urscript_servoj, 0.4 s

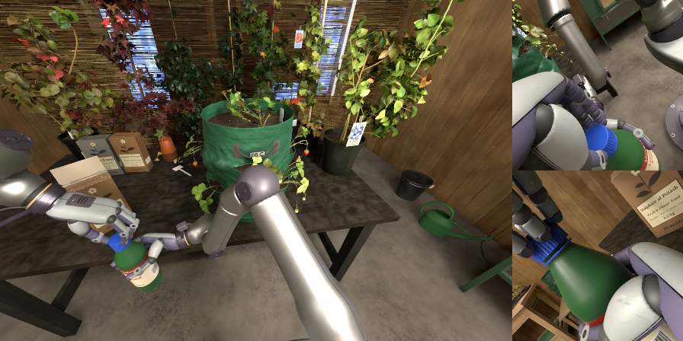R joints -22 54 118 -69 -59 92, 420 202 137, -57 81 -16, 82 57 -1, 46, tips 17 24 135, 26 89 137, 6 84 137, -15 91 133. L joints -10 21 79 18 84 -90, 433 185 251, -3 0 -100, 14 99 0, 30, tips 7 -30 136, 24 -74 138, 5 -79 139, -13 -69 134. Camera 50 -36 660, 74 -33 -59, -41 -91 0
servoj([-0.3850, 0.9483, 2.0665, -1.2057, -1.0355, 1.5977]) # right
rq_move(144) # right
set_thumb([0.017, 0.024, 0.135]) # right
set_index([0.026, 0.089, 0.137]) # right
set_middle([0.006, 0.084, 0.137]) # right
set_ring([-0.015, 0.091, 0.133]) # right
servoj([-0.1667, 0.3740, 1.3753, 0.3076, 1.4609, -1.5641]) # left
rq_move(183) # left
set_thumb([0.007, -0.030, 0.136]) # left
set_index([0.024, -0.074, 0.138]) # left
set_middle([0.005, -0.079, 0.139]) # left
set_ring([-0.013, -0.069, 0.134]) # left

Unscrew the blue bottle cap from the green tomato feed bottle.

servoj([-0.5079, 0.9030, 2.2226, -0.7373, -1.0847, 1.3733]) # right
rq_move(185) # right
set_thumb([0.019, 0.052, 0.129]) # right
set_index([0.026, 0.071, 0.135]) # right
set_middle([0.005, 0.073, 0.134]) # right
set_ring([-0.016, 0.083, 0.133]) # right
servoj([-0.2090, 0.1626, 1.7049, 0.1992, 0.9585, -0.9972]) # left
rq_move(255) # left
set_thumb([0.023, -0.065, 0.124]) # left
set_index([0.023, -0.053, 0.132]) # left
set_middle([0.005, -0.055, 0.130]) # left
set_ring([-0.013, -0.060, 0.130]) # left
